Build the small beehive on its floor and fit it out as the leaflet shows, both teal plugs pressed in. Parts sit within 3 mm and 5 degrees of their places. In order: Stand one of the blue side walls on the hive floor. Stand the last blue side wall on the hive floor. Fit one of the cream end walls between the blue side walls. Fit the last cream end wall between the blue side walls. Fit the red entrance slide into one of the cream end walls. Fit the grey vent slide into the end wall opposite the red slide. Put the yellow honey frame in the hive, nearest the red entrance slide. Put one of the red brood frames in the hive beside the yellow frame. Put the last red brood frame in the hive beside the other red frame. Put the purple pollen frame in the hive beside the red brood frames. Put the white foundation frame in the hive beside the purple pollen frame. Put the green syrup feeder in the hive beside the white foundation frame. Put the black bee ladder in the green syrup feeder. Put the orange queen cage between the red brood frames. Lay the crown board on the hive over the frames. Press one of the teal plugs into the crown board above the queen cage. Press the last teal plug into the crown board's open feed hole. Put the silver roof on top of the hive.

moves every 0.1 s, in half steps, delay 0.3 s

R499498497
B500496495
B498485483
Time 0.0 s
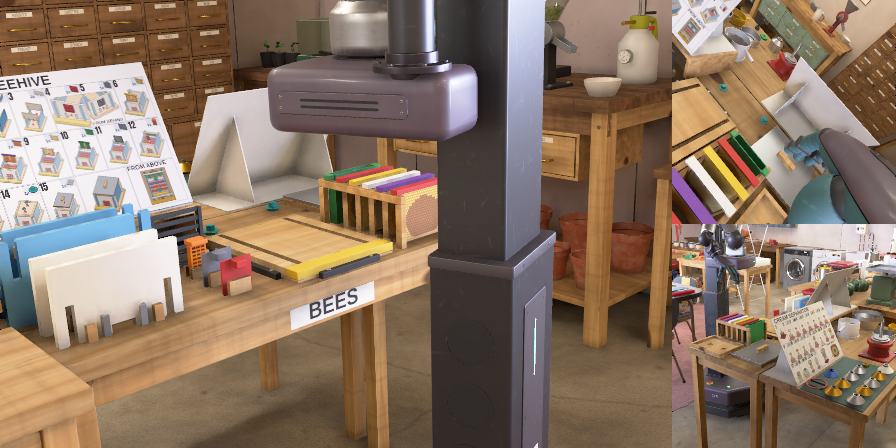C516 R535539669500600500414500551096t515488623i521606624m504606625r487607622l472604602e543433590

R502500501 B496470467
B494457453
B493450443
B492447439
B492449442
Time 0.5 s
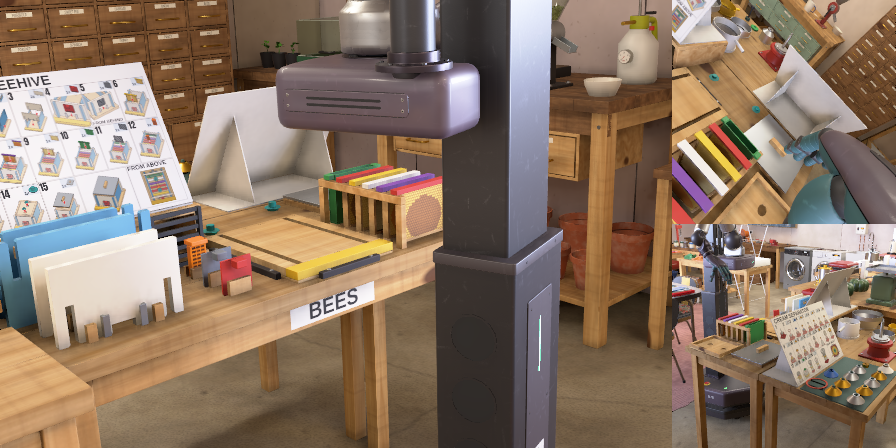C516 R554538676501600500419500559096t515488623i521606624m504606625r487607622l472604602e555433598

B493455449
B495466460
B498479475
hold
hold
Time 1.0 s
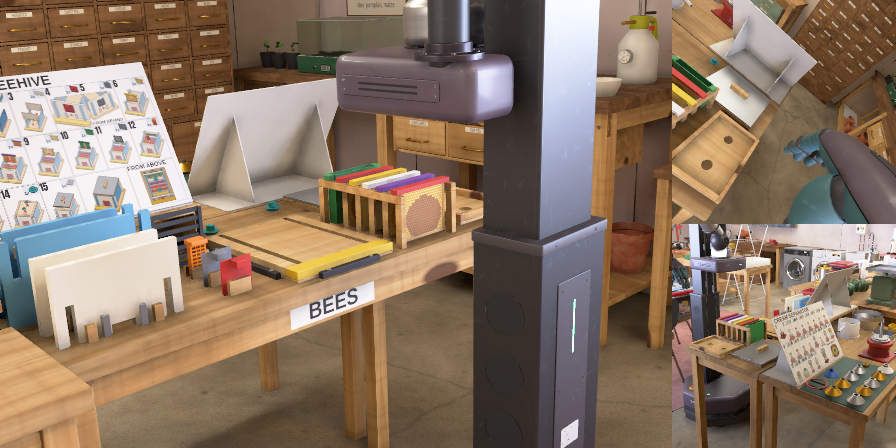C516 R602539687500600500433500574096t515488623i521606624m504606625r487607622l472604602e586433609

hold
hold
hold
hold
hold
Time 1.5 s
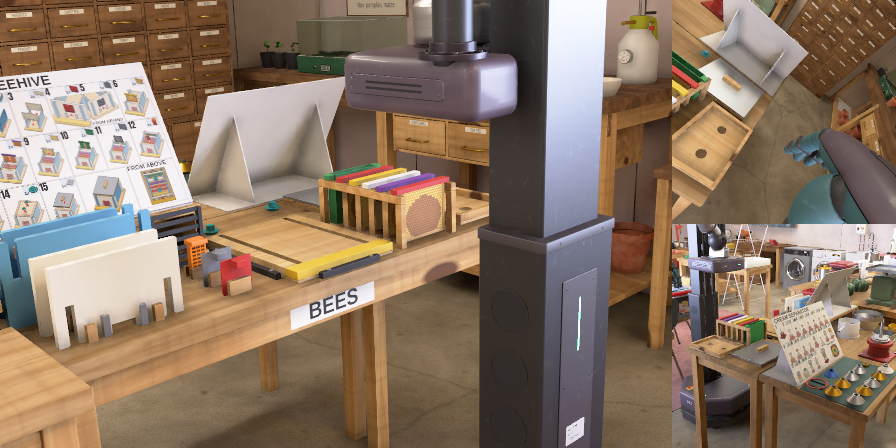C516 R604538687500600500434500575096t515488623i521606624m504606625r487607622l472604602e588433610

hold
R499502497
R499514497e502514501
R501530498e502532501
R498544499e500546500
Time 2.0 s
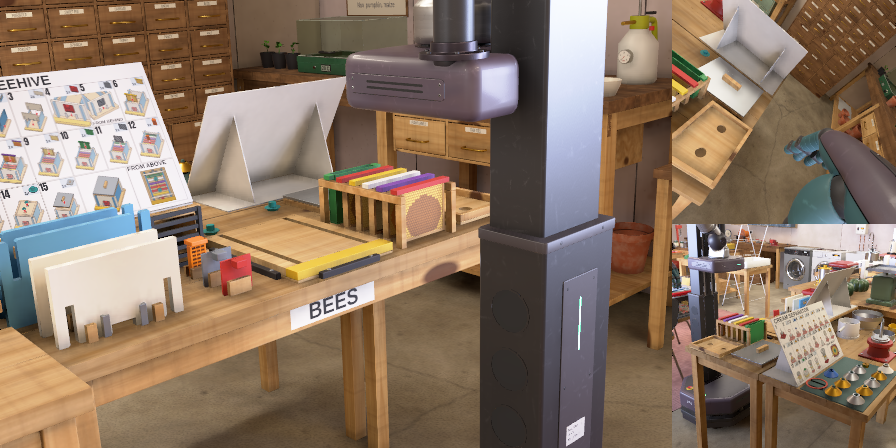C516 R605539687500600500434500575096t515488623i521606624m504606625r487607622l472604602e588433610

R498548499e498552499
R499540497e498544499
R499524497
hold
hold
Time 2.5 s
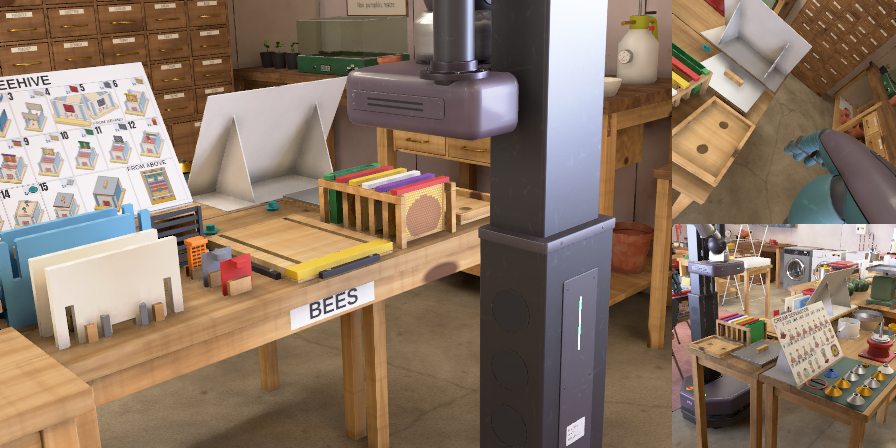C516 R605547687500600500434500575096t515488623i521606624m504606625r487607622l472604602e588441610

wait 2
Rr500499500
Ri501500500m501500500r500480501l501492504
Ri502500500m502500500r501448487l503463506
Ri502500500r502438457l507439486
Rr502461448l506449460
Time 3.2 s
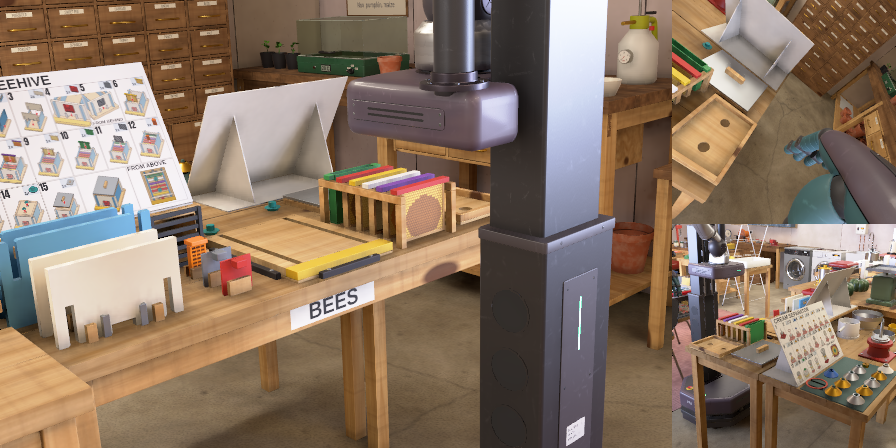C516 R605548687500600500434500575096t515488623i521606624m504606625r487605622l472604602e588442610

Rr502488463l504476456
Rr501499488l500497472
Rr500500498l500500492
R494500498t500505501i500493501m500494500r500500497l500500496
R468502494t500512501i500485501m500488500
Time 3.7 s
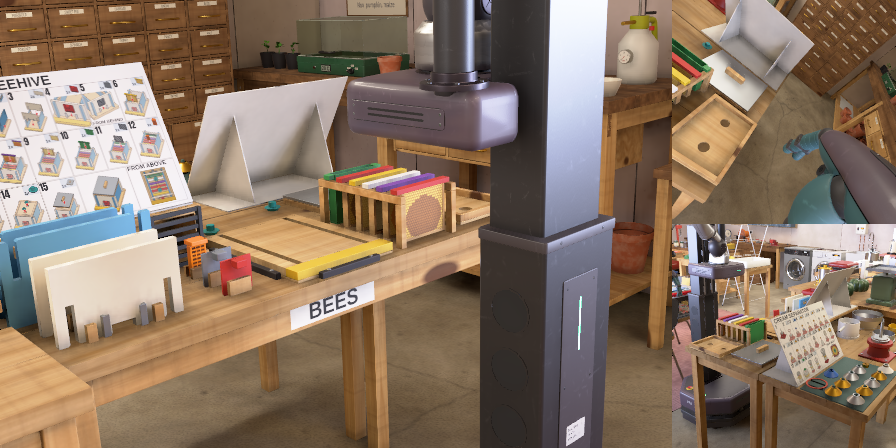C516 R605548687500600500434500575096t515488623i523606624m506606625r490540570l479538566e588442610

R433504490t500514501i501486501m500488500
R397506485t500513500i501489500m500488500
R372508482t500512500i500489500m500488500
R360510480t500513500i500490500m500488500
R356512479t500512500i500489500m501488500
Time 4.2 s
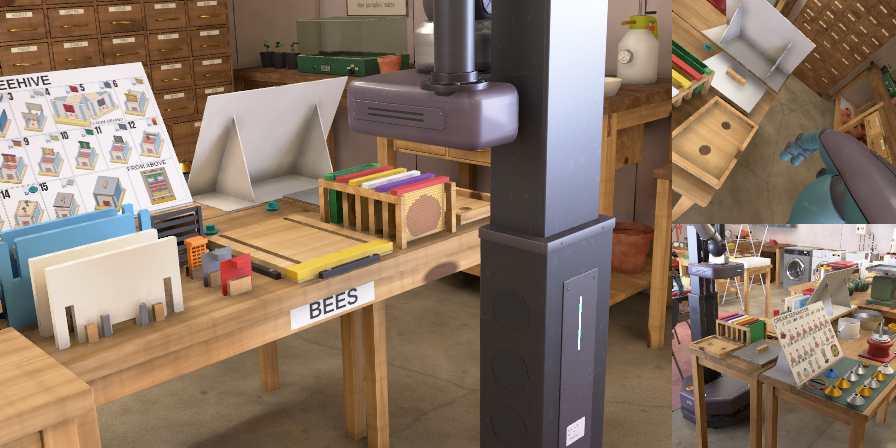C516 R599549686500600500434500575076t515501624i524590626m506594625r490540566l478539560e585440609

R355512478t500504500i500495500m501495500
R353512477t500502500i500496500m500495500
R355510478t500503500m500496500
R355510478
R355510476t500506499i500496499m500497499r500501499
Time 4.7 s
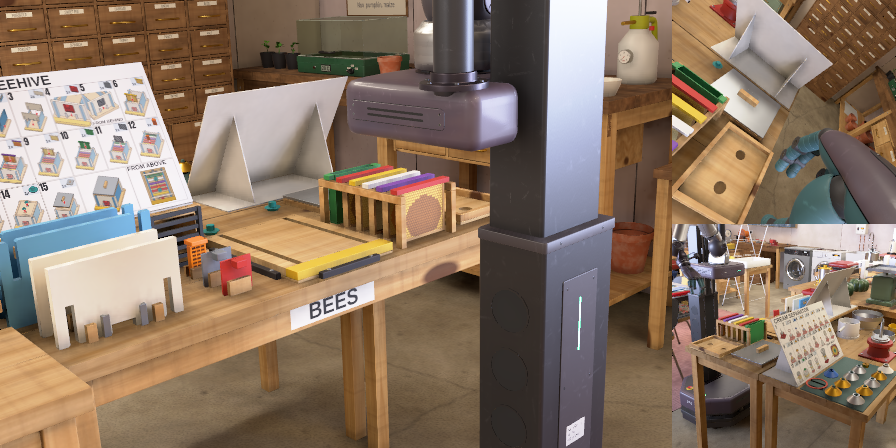C516 R570551683500600500434500575046t515516624i524576626m507578625r490540566l478539559e576434607

R354510473t500501500i500499500m499500500r500501500
R355510470i500501500m500501500
R357512466
R358512462i500501500
R360512458
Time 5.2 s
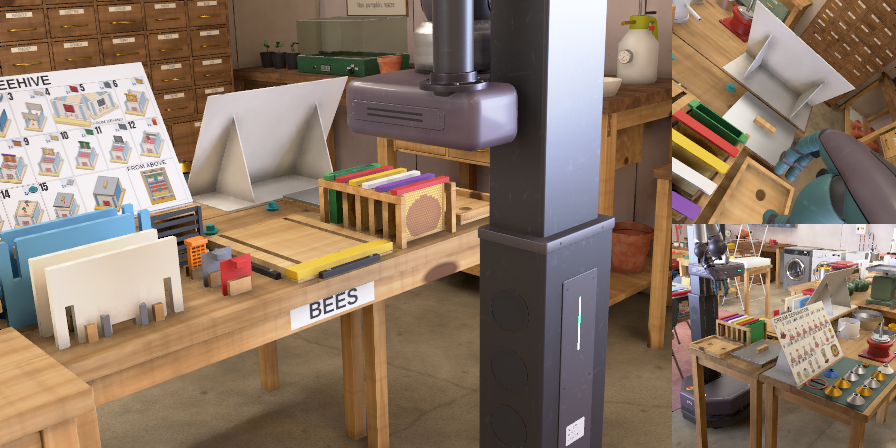C516 R540554678500600500434500575038t515520624i524573625m506574625r490541566l478539559e570431608

R360510457
R362510453e518546554
R363510449e509552563
R364508447e491552569
R365508443e467550571
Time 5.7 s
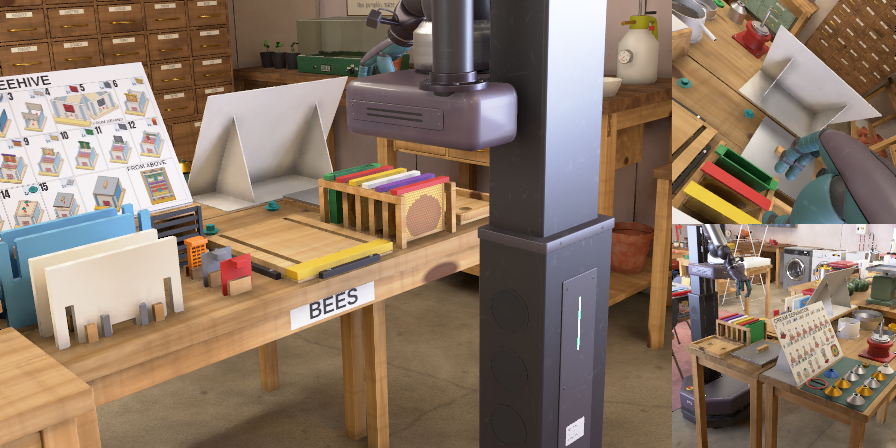C516 R510557671501600500434501575040t515519624i524574625m506575625r490541566l478539559e570436616

R367510440e444546569
R368510436e427542565
R369510432e412540559
R371510428e402538551
R374510425e392538543
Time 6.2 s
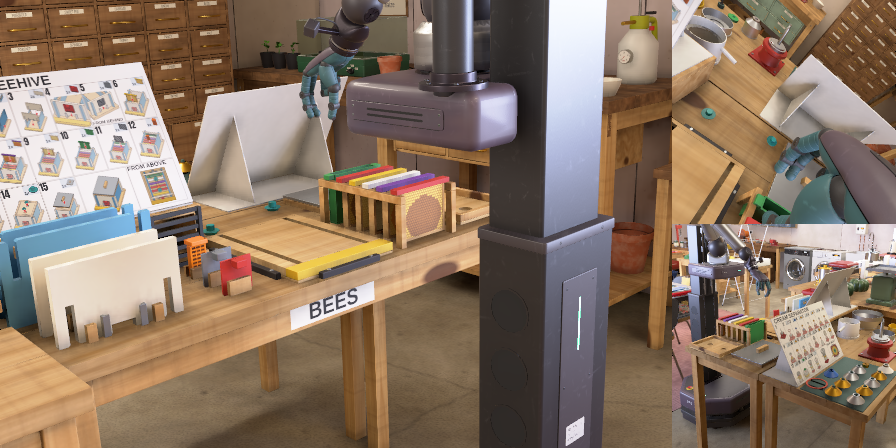C516 R482559660501600500434501575040t515519624i524574625m506575625r490541566l478539559e563446630

R376510422e387538535
R379510419e381538526
R380510415e377538516
R383510414e376536505
R385510408e375538496
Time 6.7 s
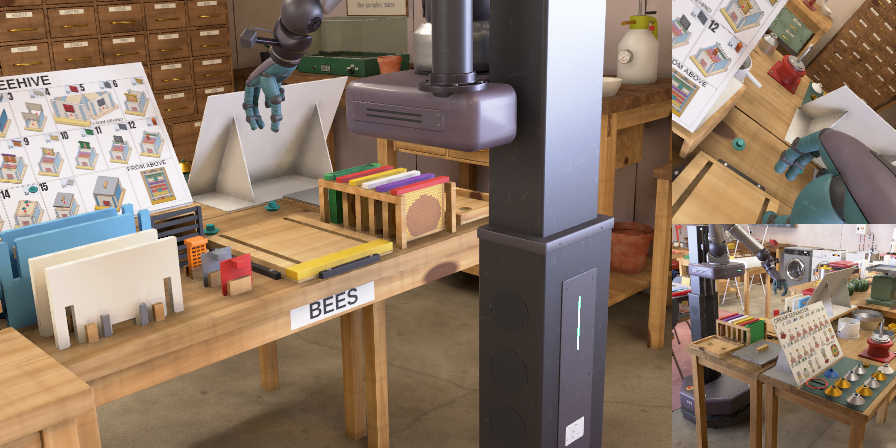C516 R455561645500600500434500575040t515519624i524574625m506575625r490541566l478539559e541454639

R387510407e376540488
R388508405e378540478
R390510406e379542470
R390510406e382542462
R390508406e383544452
